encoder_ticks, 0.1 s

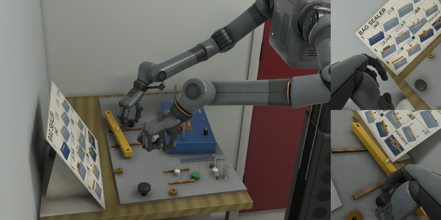R joints 36 26 -47 65 50 -40 -9, 656 -118 34, 0 0 -100, 77 63 0, 35, tips 17 21 124, 26 73 125, 6 72 124, -13 40 67. L joints 8 78 -26 110 49 -46 40, 560 402 208, -1 0 -100, -100 -1 1, 14, tips 17 -25 107, 26 -67 109, 6 -43 75, -13 -40 66. Torso joints 850. Base. Camera 591 1430 840, -4 -90 -44, -100 3 3
2459,2344,1517,2783,2622,1589,1951,35,17,21,124,26,73,125,6,72,124,-13,40,67,2140,2932,1749,3299,2608,1519,2499,14,17,-25,107,26,-67,109,6,-43,75,-13,-40,66,850,0,0,2048

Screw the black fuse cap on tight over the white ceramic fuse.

2459,2344,1517,2783,2622,1589,1951,25,17,26,124,26,68,125,6,67,124,-13,41,67,2139,2932,1749,3300,2608,1519,2499,14,17,-24,107,26,-67,109,6,-43,74,-13,-40,66,850,0,0,2048
